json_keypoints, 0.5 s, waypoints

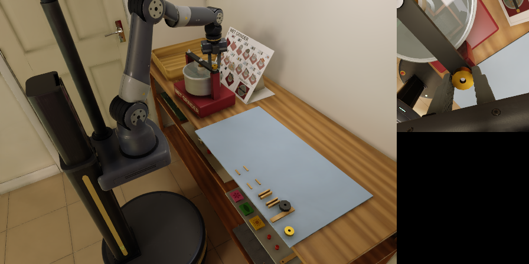R 515 155 255, 0 0 -100, 95 -32 0, 28. Base. Camera -44 -858 841, 31 70 -65, 89 -46 -7
{"arm": {"points": [515.3, 155.1, 375.4, 492.2, 163.0, 255.4, 538.1, 147.6, 255.3]}, "base": [0.0, 0.0, 0.000]}

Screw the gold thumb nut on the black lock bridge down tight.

{"arm": {"points": [515.4, 155.3, 374.7, 483.6, 151.5, 254.8, 546.6, 158.9, 254.6]}, "base": [0.0, -0.1, -0.001]}
